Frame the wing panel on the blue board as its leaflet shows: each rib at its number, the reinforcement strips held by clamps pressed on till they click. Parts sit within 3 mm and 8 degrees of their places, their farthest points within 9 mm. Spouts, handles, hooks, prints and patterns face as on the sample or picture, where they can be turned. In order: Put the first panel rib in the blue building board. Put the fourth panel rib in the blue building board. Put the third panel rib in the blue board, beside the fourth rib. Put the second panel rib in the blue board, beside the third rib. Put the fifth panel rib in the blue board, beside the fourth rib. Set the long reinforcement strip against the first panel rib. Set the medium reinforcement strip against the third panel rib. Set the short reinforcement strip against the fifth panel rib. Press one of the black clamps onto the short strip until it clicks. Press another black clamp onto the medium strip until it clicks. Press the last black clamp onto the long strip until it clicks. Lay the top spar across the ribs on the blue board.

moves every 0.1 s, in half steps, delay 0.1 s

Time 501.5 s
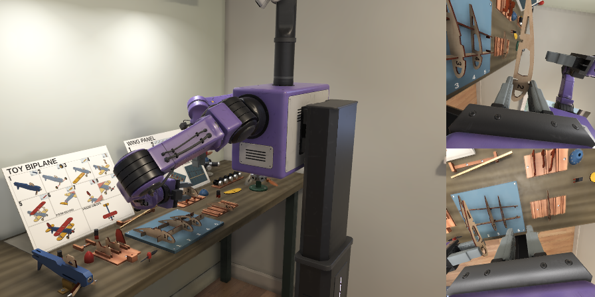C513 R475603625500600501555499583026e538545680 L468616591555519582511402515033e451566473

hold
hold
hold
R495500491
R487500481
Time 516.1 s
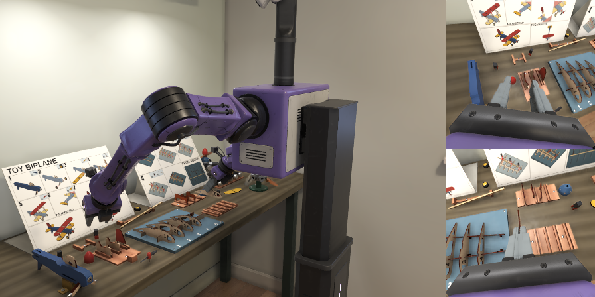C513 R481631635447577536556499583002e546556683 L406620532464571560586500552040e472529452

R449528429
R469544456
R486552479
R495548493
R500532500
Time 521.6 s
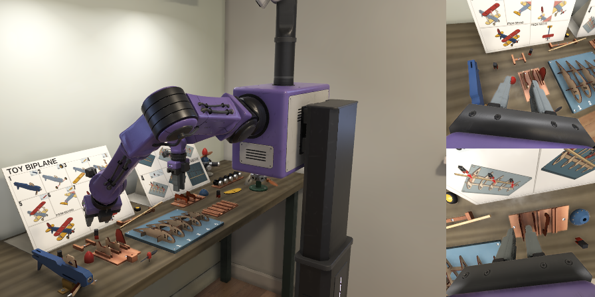C513 R452642665500600500555500584023e531560673 L406620532464571560586500552040e472529452

R500534500
R500526500
R501516502500500500477
hold
hold
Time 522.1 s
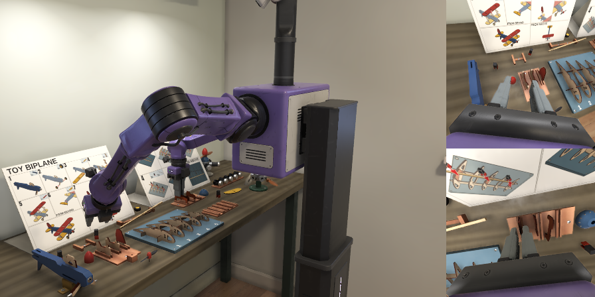C513 R452647665500600500555500583002e530563671 L406620532464571560586500552040e472529452

hold
R500498500
R500488500
R500474500
R500450500500498500500
R502432499500492500500
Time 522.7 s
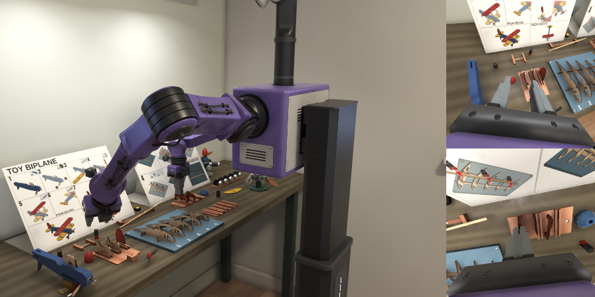C513 R451646665500600500555500583002e530562672 L406620532464571560586500552040e472529452

R501422496500466500500
R500424487500436500500
R496440459499412498500
R495460427499400498500
R490480402499396498500
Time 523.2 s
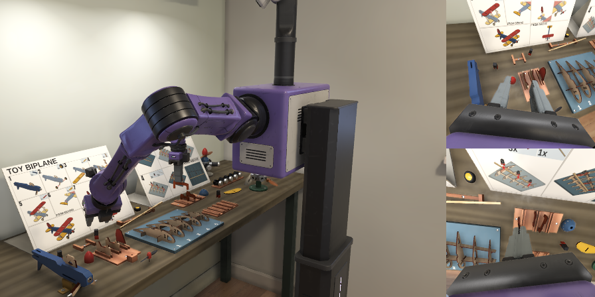C513 R451630661500600500520500598002e531553675 L406620532464571560586500552040e472529452

R489490391500396500500
R489498385500396500500e463494469
R489498387500396500500e464498466
R491500386500396500500
R489500387500396500500
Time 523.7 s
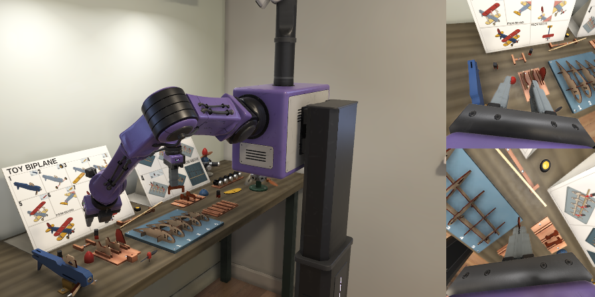C513 R449628638500600500446500584002e524550670 L406620532464571560586500552040e472529452

R489500385500396500500
R489500387500396500500
R489500387499396498500
R489500387497394499500
R489500387498394501500
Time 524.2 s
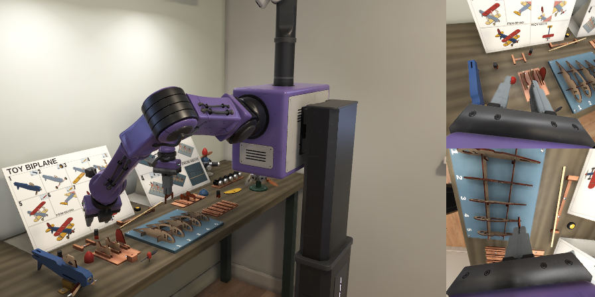C513 R446628614500600501402500522002e514548659 L406620532464571560586500552040e472529452

R489500387498394501500
R489498387500396500500
R489500387500396500500
R491504391500400500500
R491512397500406500500
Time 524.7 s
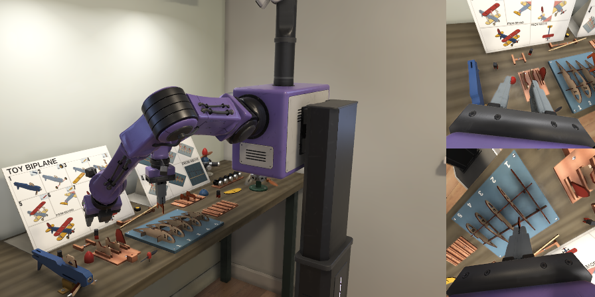C513 R444628592500600500411501453002e506547642 L406620532464571560586500552040e472529452

R494526424498430501500
R496542453498454501500
R497548480
R499546492
R499530498501498502500
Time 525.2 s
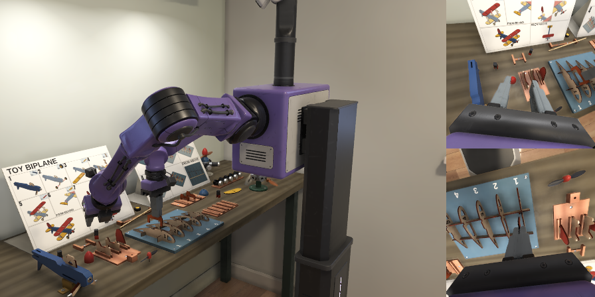C513 R443636576501600500444500417002e503552628 L406620532464571560586500552040e472529452

R502518499
hold
hold
R501500502
hold
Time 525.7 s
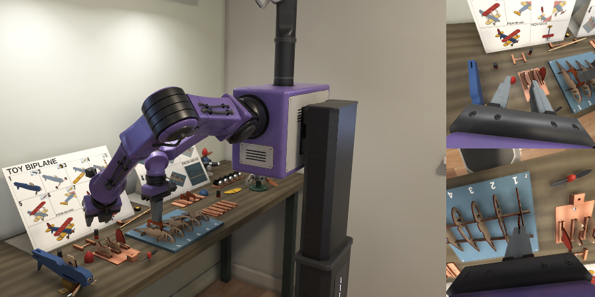C513 R443639576500600500444500417002e503554627 L406620532464571560586500552040e472529452

hold
R499506498
R497512497
R499520496
R499522496
R499524498
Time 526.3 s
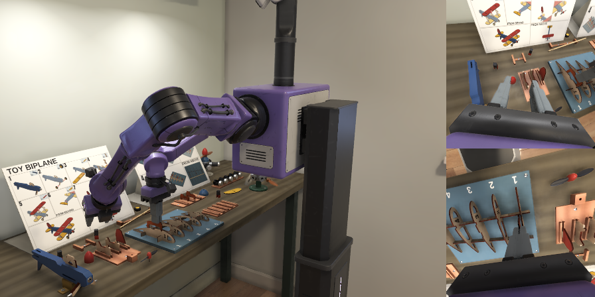C513 R442640576500600500444500417002e503555625 L406620532464571560586500552040e472529452

R500524500
R500518500
R499512503e503516497
hold
hold
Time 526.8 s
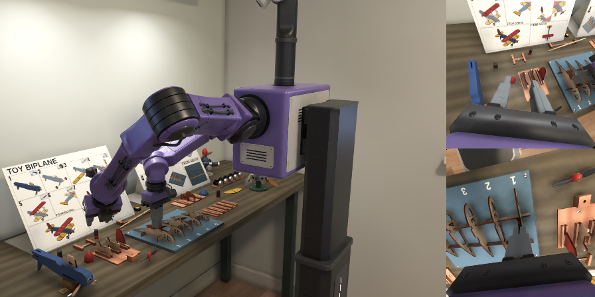C513 R443644575500600500444500417002e504558624 L406620532464571560586500552040e472529452

hold
hold
hold
hold
R497500503500500500518
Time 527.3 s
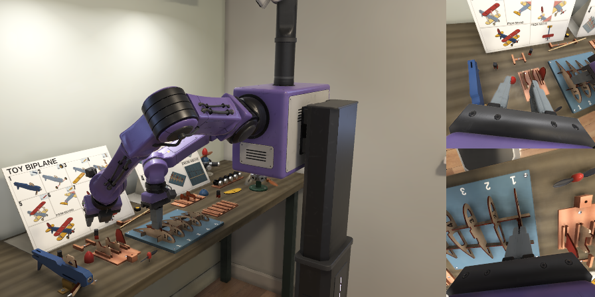C513 R443645575500600500444500417002e504559624 L406620532464571560586500552040e472529452

hold
hold
hold
R502492499
R502482499
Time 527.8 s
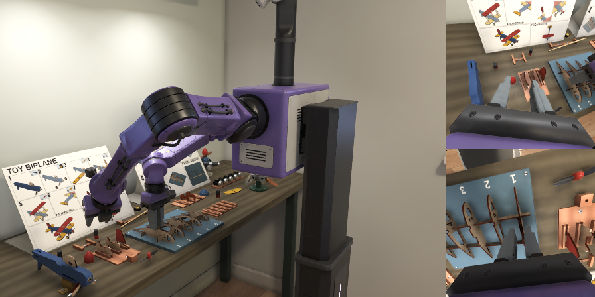C513 R442645576501600500444500417020e504559624 L406620532464571560586500551040e472529452

R501460502501500502496
R499434504500502500500
R504426530500504500500
R512442570
R519468608500506500500
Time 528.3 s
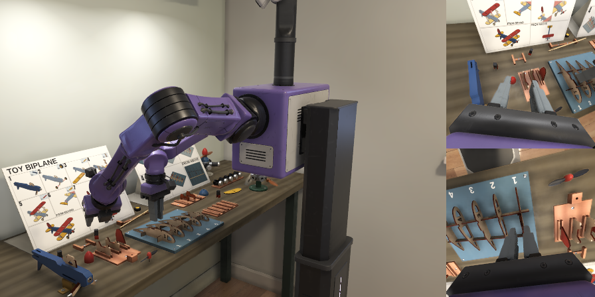C513 R442636577500600500443500418016e503553628 L406620532464571560586500551040e472529452

R526490631500506500500
R526500637499506498500
R526504639499506498500
R526506637499506498500
R526506637502506499500
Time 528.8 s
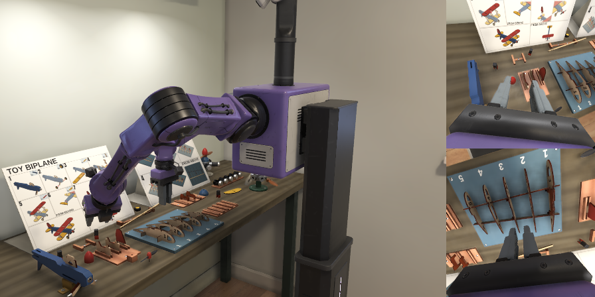C513 R447632602500600500440499420016e510548651 L406620532464571560586500551040e472529452

R526504637502506499500
R526504637502506499500
R526504637499506498500e560498568
R525506635499506498500
R525504635500506500500
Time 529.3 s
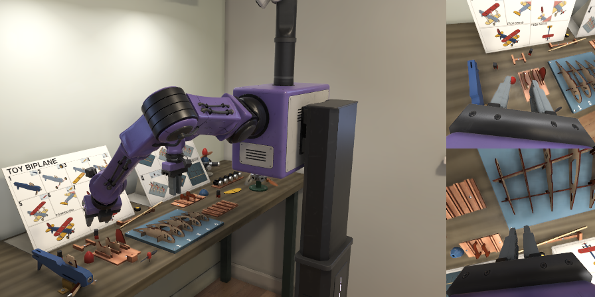C513 R452633632500600500437500423016e521546668 L406620532464571560586500551040e472529452

R526506637500506500500
R526504637500506500500
R526504637500506500500
R523510630502506499500
R521520618
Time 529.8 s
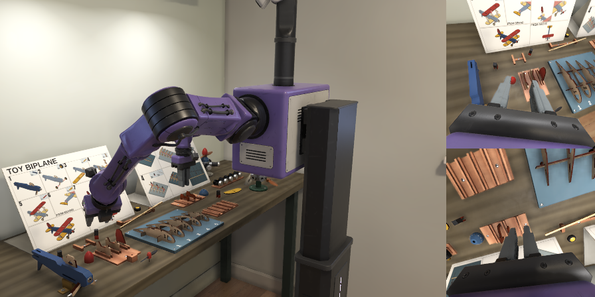C513 R458634661500600499433499426016e533546678 L406620532464571560586500551040e472529452

R515532590502504499500
R510542552
R503540520
R499526504
R500512500
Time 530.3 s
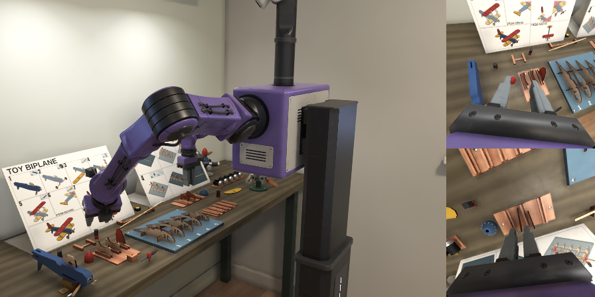C513 R461640678500600500431500427016e537549680 L406620532464571560586500552040e472529452

hold
hold
hold
R500510500
R500520500500498500500
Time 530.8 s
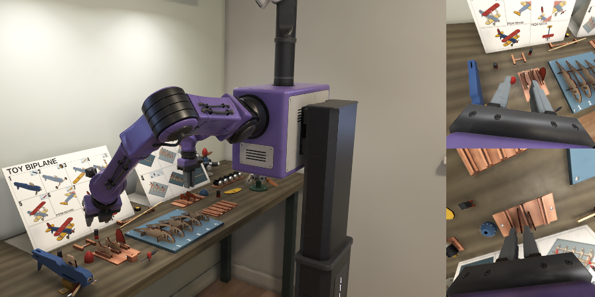C513 R461642678500600500431500427016e536550679 L406620532464571560586500552040e472529452

R500530500
R500534500
R500526500
R500516500500500500484
hold
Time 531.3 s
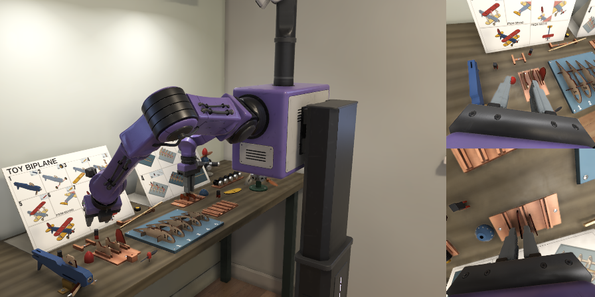C513 R461648678500600500432500427016e535553678 L406620532464571560586500552040e472529452

hold
hold
R500498500
R500490500
R500476500
R500454500
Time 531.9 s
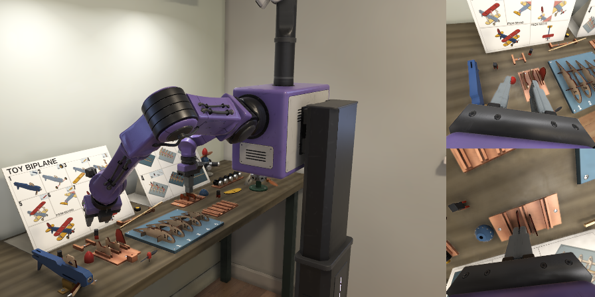C513 R461648678500600500432500427002e535553678 L406620532464571560586500552040e472529452

R502434499500506500500
R501424497500530500500
R501424491500558500500
R499440468500582500500e512478509
R499456443500594500500
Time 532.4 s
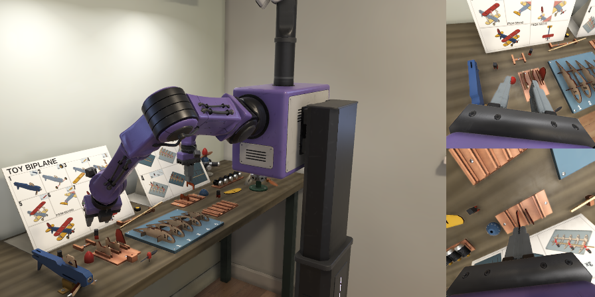C513 R461634678500600500418500442002e538546681 L406620532464571560586500552040e472529452

R498476418498600501500
R497488401498602501500
R498496394498602501500
R498500393500602500500
R498500394500602500500
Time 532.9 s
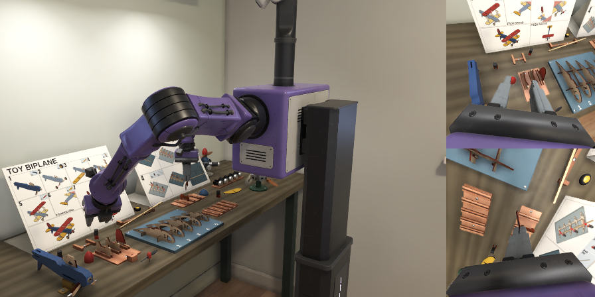C513 R460629659500600500401500512002e537545680 L406620532464571560586500552040e472529452

R498502394500602500500
R498500394498600501500
R498500394498600501500e470526475
R498500394498602501500e466530470
R498500394500602500500e464530466
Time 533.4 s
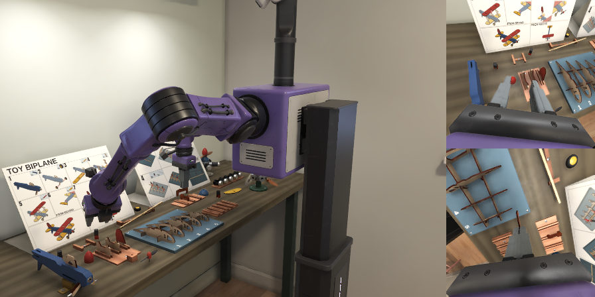C513 R460629637500600500435500576002e531548676 L406620532464571560586500552040e472529452

R496500395500602500500e466532463
R496500395500602500500
R498500394500602500500
R498500394500602500500
R498506399500598500500
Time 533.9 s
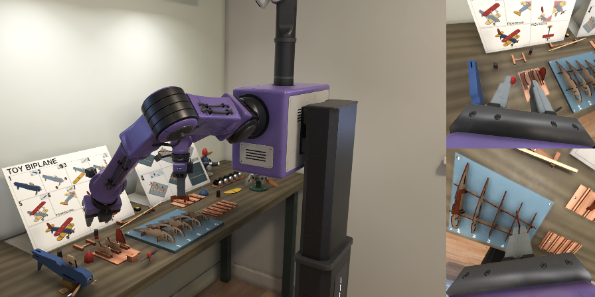C513 R459630614500600500505500600002e523555667 L406620532464571560586500552040e472529452

R499514409500590500500
R500528434500566500500
R500542460501540502500
R500548483500520500500
R500544494
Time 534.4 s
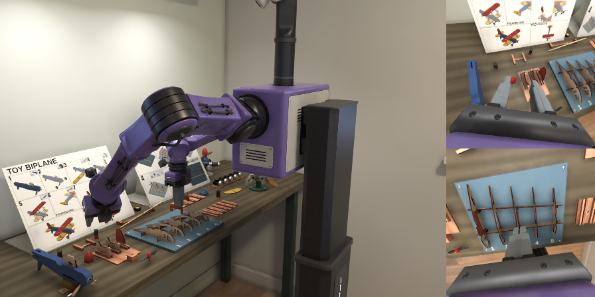C513 R459635598500600500554500584002e517562657 L406620532464571560586500552040e472529452

R500530500
R500516500
hold
hold
hold
R499506498
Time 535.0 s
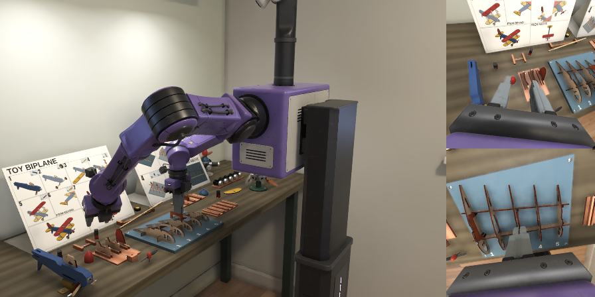C513 R459640598501600500556500583002e517566655 L406620532464571560586500552040e472529452

R497514497
R496522495
R497524497
R499526498
R500524500
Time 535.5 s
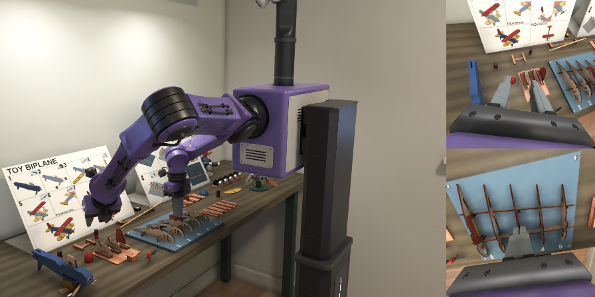C513 R458643597501600500556500583002e517567654 L406620532464571560586500552040e472529452

R500518500
R499516503
hold
hold
hold
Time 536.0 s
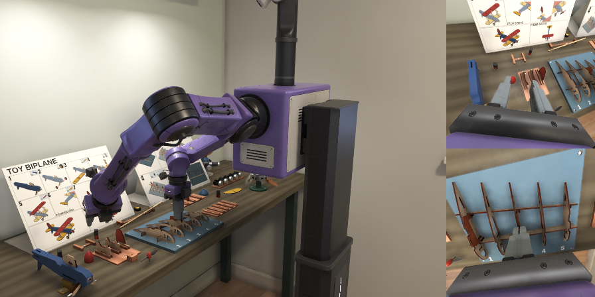C513 R458645597500600500556500583002e517569653 L406620532464571560586500552040e472529452

hold
hold
R497504503
R497502503
hold
hold
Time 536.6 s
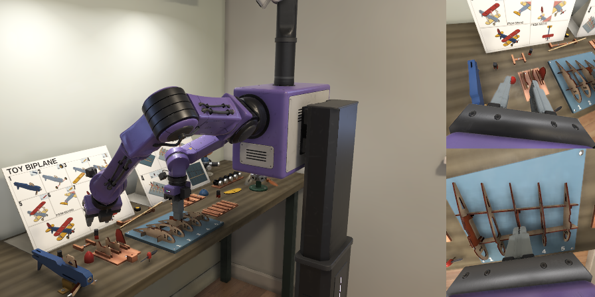C513 R458645597500600500556500583002e517569653 L406620532464571560586500552040e472529452

hold
R501494502
R501484504
R502472506
R505466507
R504474505
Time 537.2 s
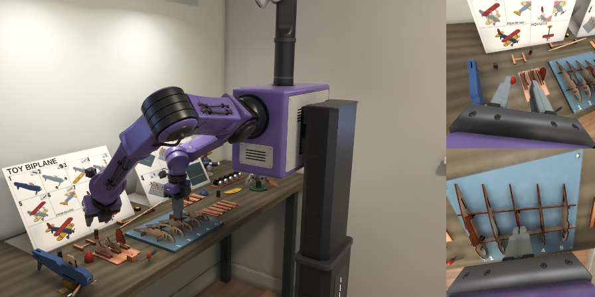C513 R458643597500600500556500583002e517568654 L406620532464571560586500552040e472529452

R503486503500500500500
R501494502
hold
hold
hold
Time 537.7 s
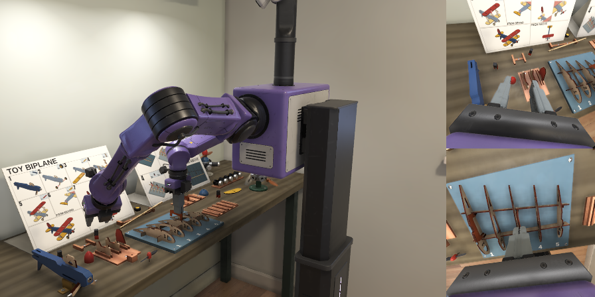C513 R459640598500600500556500583002e517566655 L406620532464571560586500552040e472529452

R500502500497500497500
R499504498493500492500
R501506496489500487500
R501506496488500483500
R501506497491500486500
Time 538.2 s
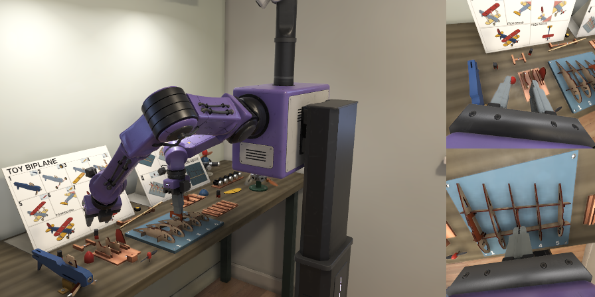C513 R459640598504600497556500583002e517566655 L406620532464571560586500552040e472529452

hold
hold
hold
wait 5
R500504500
R499510498
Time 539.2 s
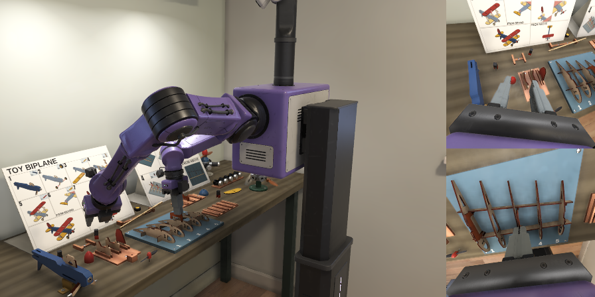C513 R459641597510599493556500583002e516567654 L406620532464571560586500552040e472529452

R499516496
R499520498
R499522498
R502522499500498500500
R502516499
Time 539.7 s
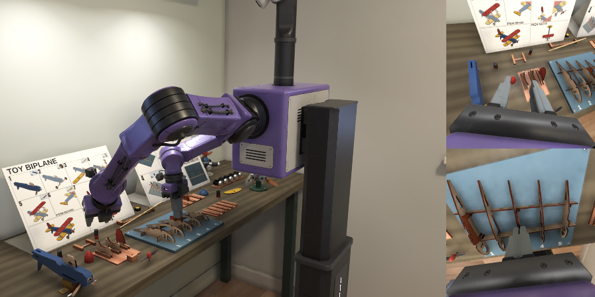C513 R458645597510599493556500583002e516569652 L406620532464571560586500552040e472529452

R501510502
hold
R500502500
hold
R500500500
hold
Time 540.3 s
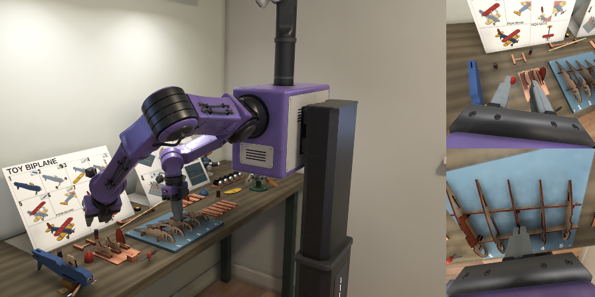C513 R459646597510599493555500583002e516570651 L406620532464571560586500552040e472529452

R500500500500500500518
hold
hold
hold
R500498500
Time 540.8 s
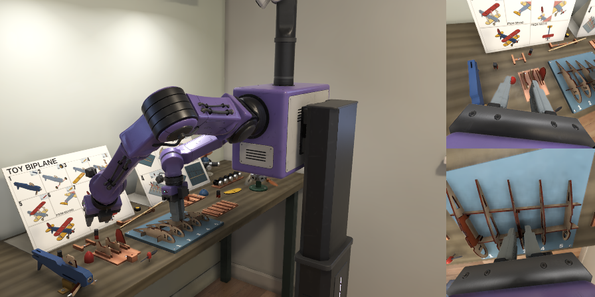C513 R459646597510599493555500583020e516570651 L406620532464571560586500552040e472529452

R500490500
R500476500500500500504
R501450502
R500430511501500502500
R497432546503500503500e512466540
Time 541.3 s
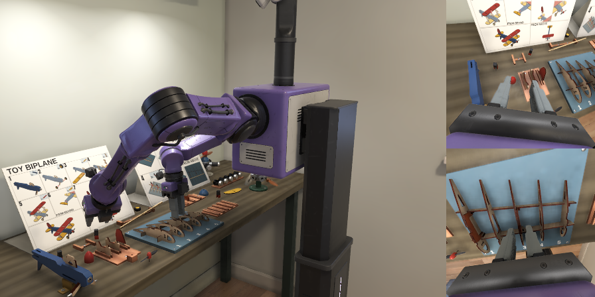C513 R458643597510599493555500583024e516568652 L406620532464571560586500552040e472529452

R496452584503498503500
R495478617503498503500
R493494630503498503500
R493502634502498506500
R493506634504498505500
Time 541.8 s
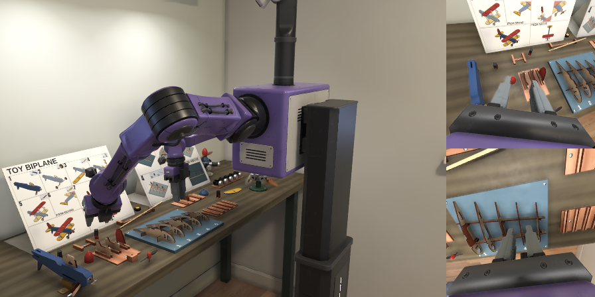C513 R457633617507600495554500584024e521562663 L406620532464571560586500551040e472529452

R493506634504498505500
R493506634504498505500
R493506636504498505500
R493506636504498505500
R493506636504498505500
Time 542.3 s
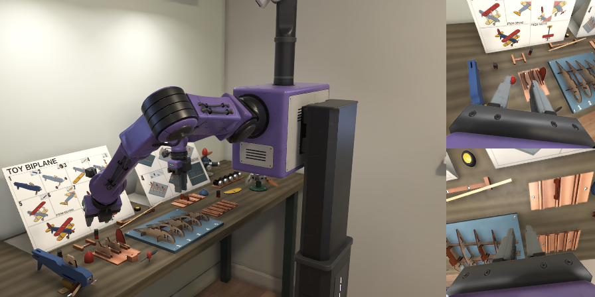C513 R456635643504600497553500585024e530559673 L406620532464571560586500552040e472529452

R492508632504498505500
R494516619504498505500
R493528600
R497538563501498502500
R498542530
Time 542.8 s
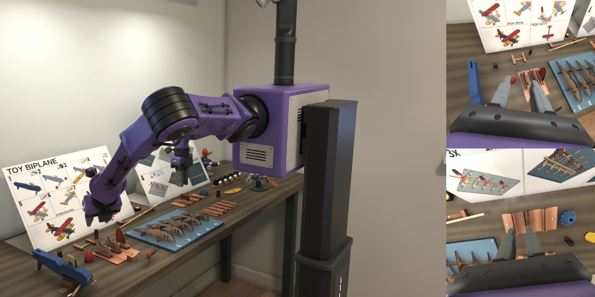C513 R455638671501600500552500585024e535558676 L406620532464571560586500552040e472529452

R499532509
R500518500
hold
hold
hold
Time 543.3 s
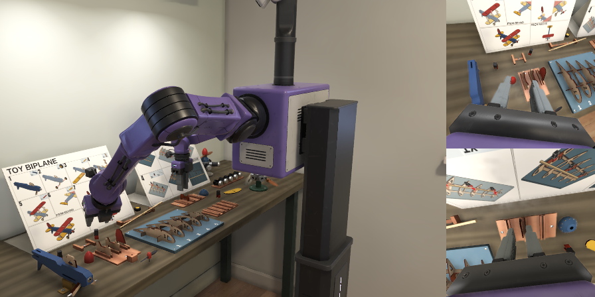C513 R454644673500600499551500586024e534561675 L406620532464571560586500552040e472529452

hold
R500510500501502502500
R500520500501504502500
R502532499
R500534500
R500528500500502500500
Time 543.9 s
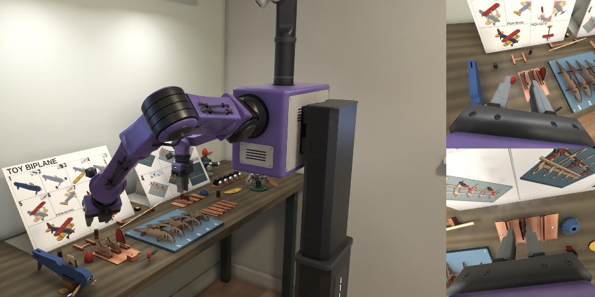C513 R455646673499600500553500585024e534563674 L406620532464571560586500552040e472529452

R500516500500502500476
hold
hold
hold
R500498500
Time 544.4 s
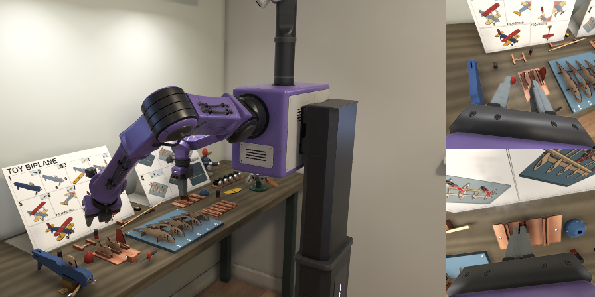C513 R455650673500600500554500584002e533565673 L406620532464571560586500552040e472529452

R500488500
R500474500
R500452500500498500500e510482516
R500434500500492500500
R502428499500466500500
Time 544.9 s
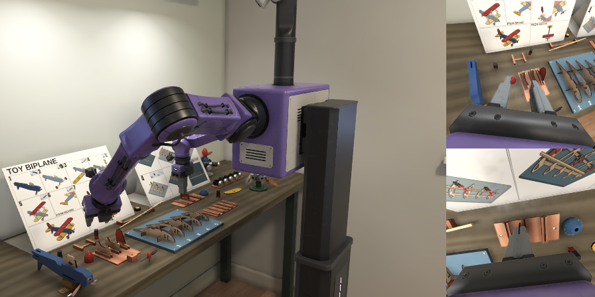C513 R455646673499600500553500585002e534563674 L406620532464571560586500552040e472529452

R501432497502436499500
R506446487501412497500
R510460475499402498500
R518472455499398498500
R525484438500396500500
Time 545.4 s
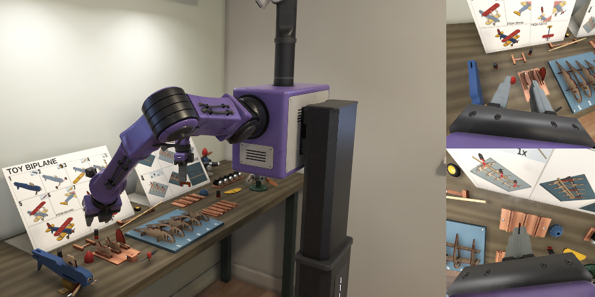C513 R455633672500600500511500599002e536555678 L406620532464571560586500552040e472529452

R529492428500396500500
R529498426499396498500
R528498429499396498500e503490503
R528500429499396498500
R528500429500396500500
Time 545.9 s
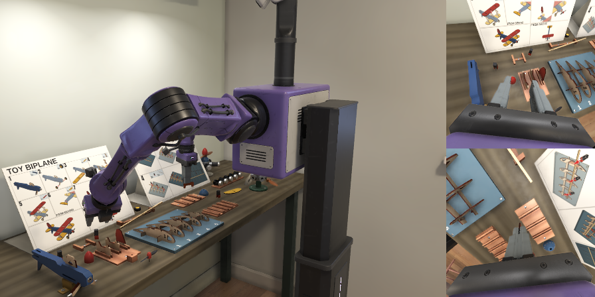C513 R461631657500600501438499579002e538550680 L406620532464571560586500552040e472529452

R529500428500396500500
R529500428499396498500
R529500426499396498500
R528500429499396498500
R528500429500396500500e484486491
